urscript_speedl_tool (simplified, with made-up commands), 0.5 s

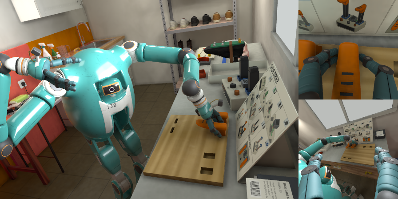R -312 199 731, 91 37 16, 3 34 -94, 126, tips 0 -75 146, 12 74 147, -12 74 147. L 193 601 799, 41 90 -14, -35 1 -94, 50, tips 0 34 145, 12 -33 147, -12 -33 146. Base. Camera 644, -9 44 89, 98 20 0

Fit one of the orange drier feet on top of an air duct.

right: speedl(in_tool([0.000, 0.000, 0.000, 0.00, 0.00, 0.00]), a=5)
right: rq_move(0)
right: set_thumb([0.000, 0.000, 0.000])
right: set_index([0.000, 0.000, 0.000])
right: set_middle([0.000, 0.000, 0.000])
left: speedl(in_tool([0.000, 0.000, 0.000, 0.00, 0.00, 0.00]), a=5)
left: rq_move(224)
left: set_thumb([0.000, -0.040, -0.009])
left: set_index([0.000, 0.032, -0.007])
left: set_middle([0.000, 0.030, -0.005])
set_base([0.000, 0.000, 0.000])
